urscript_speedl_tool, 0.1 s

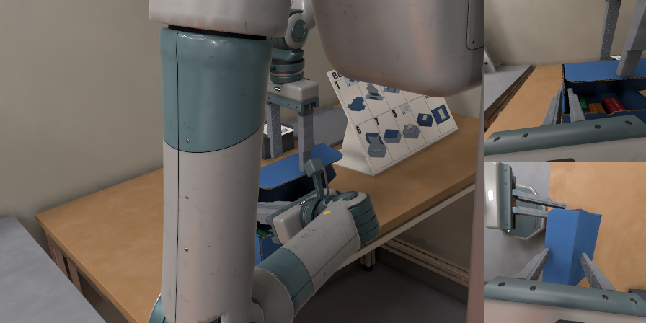R 54 423 1012, -2 100 4, -58 -5 82, 80. L -21 492 928, -57 30 77, 79 -7 61, 16. Base. Camera 1402, -4 38 92, 99 10 0

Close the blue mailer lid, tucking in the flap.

speedl(in_tool([0.000, 0.001, 0.000, 0.12, 0.00, -0.07]), a=5) # right
rq_move(96) # right
speedl(in_tool([-0.004, -0.056, 0.080, -0.38, -0.95, -0.13]), a=5) # left
rq_move(237) # left
set_base([0.000, 0.000, 0.00])
